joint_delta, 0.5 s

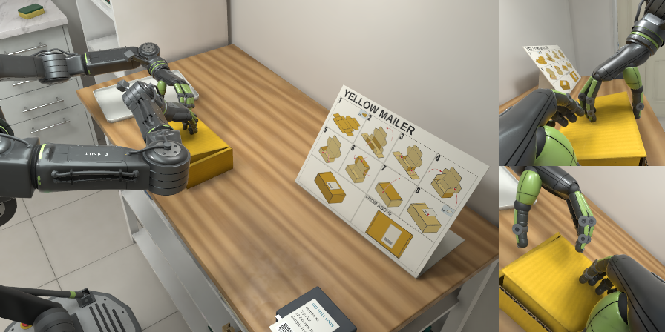R joints 79 26 -89 107 42 -71 76, 502 4 962, 3 10 -99, 97 23 5, 74, tips 15 4 124, 21 89 125, 4 95 124, -13 86 121, -27 88 109. L joints 57 30 -51 56 126 -75 -50, 541 97 976, -34 -60 -72, -45 78 -43, 74, tips 13 -1 124, 21 -91 125, 4 -90 125, -12 -90 122, -27 -92 108. Torso joints 460. Base. Camera 78 -1022 1761, 42 64 -65, 83 -55 0

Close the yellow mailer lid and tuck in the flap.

R506474504447601480446495t500499500i500501500m500495501r500505500l500505499 L451640532717465647613499t501499500i500500500m500500500r500500500l500500500 B500500500
